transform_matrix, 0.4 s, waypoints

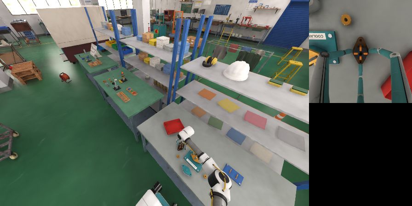R 566 174 881, 0 0 -100, 55 84 0, 61, tips 0 -37 199, 32 19 199, -32 19 200. Base. Camera 38 55 1986, 50 50 -71, 71 -71 0
matrix: -0.836 0.549 -0.003 0.566 0.549 0.836 0.002 0.174 0.004 0.000 -1.000 0.881; gripper: 0.061; thumb: 0.000 -0.037 0.199; index: 0.032 0.019 0.199; middle: -0.032 0.019 0.200
base: 0.000 0.000 0.000

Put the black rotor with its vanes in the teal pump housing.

matrix: -0.836 0.548 -0.003 0.565 0.548 0.836 0.002 0.174 0.003 0.000 -1.000 0.882; gripper: 0.034; thumb: 0.000 -0.025 0.199; index: 0.022 0.013 0.199; middle: -0.021 0.012 0.199
